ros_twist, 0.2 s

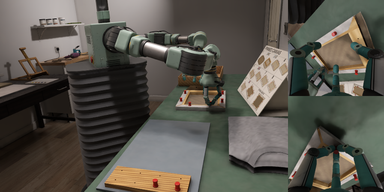R 442 -328 42, 0 0 -100, -86 50 0, 6, tips 0 -11 145, 10 6 145, -9 6 145. L 487 -93 105, -30 -15 -94, 59 74 -31, 87, tips 0 52 147, 45 -26 147, -45 -26 147. Base. Camera -206 -1274 441, 29 91 -29, 94 -33 -8

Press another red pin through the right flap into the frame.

right_twist: {linear: {x: -0.001, y: 0.000, z: -0.026}, angular: {x: 0.00, y: 0.00, z: 0.00}}
right_gripper: {position: 0.012}
right_thumb: {thumb_x: 0.000, thumb_y: 0.016, thumb_z: -0.010}
right_index: {index_x: -0.015, index_y: -0.010, index_z: -0.020}
right_middle: {middle_x: 0.015, middle_y: -0.010, middle_z: -0.020}
left_twist: {linear: {x: 0.000, y: 0.000, z: 0.000}, angular: {x: 0.00, y: 0.00, z: 0.00}}
left_gripper: {position: 0.087}
left_thumb: {thumb_x: 0.000, thumb_y: 0.000, thumb_z: 0.000}
left_index: {index_x: 0.000, index_y: 0.000, index_z: 0.000}
left_middle: {middle_x: 0.000, middle_y: 0.000, middle_z: 0.000}
cmd_vel: {linear: {x: 0.000, y: 0.000}, angular: {z: 0.00}}
